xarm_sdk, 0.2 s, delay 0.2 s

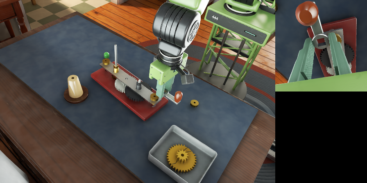R 882 146 88, -1 0 -100, 100 1 -1, 28. Camera 1302 413 606, -51 -46 -73, -71 71 5
arm.set_servo_cartesian([882.1, 146.3, 88.0, -179.7, -0.1, 90.8])
arm.set_gripper_position(231)

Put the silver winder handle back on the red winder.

arm.set_servo_cartesian([903.4, 70.1, 109.2, -179.7, 0.0, 90.8])
arm.set_gripper_position(0)
